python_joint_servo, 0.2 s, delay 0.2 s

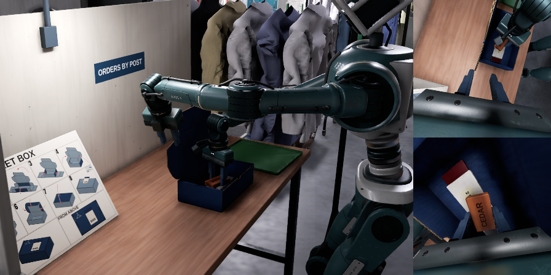R joints 61 4 -78 64 60 -87 -2, 492 11 47, -1 -2 -100, 87 -49 0, 44. L joints 92 33 -95 58 118 -80 -73, 595 190 244, -3 -43 -90, -100 8 0, 36. Torso joints 440. Base. Camera 69 1440 738, 29 -90 -34, -95 -31 1
right.servo_j([1.064, 0.067, -1.361, 1.124, 1.039, -1.517, -0.037])
right.gripper.move(0.044)
left.servo_j([1.605, 0.585, -1.656, 1.004, 2.058, -1.389, -1.281])
left.gripper.move(0.036)
torso.move(0.440)
base.move(0.000, 0.000, 0.000)

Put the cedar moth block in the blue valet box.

right.servo_j([1.063, 0.068, -1.361, 1.125, 1.039, -1.517, -0.037])
right.gripper.move(0.062)
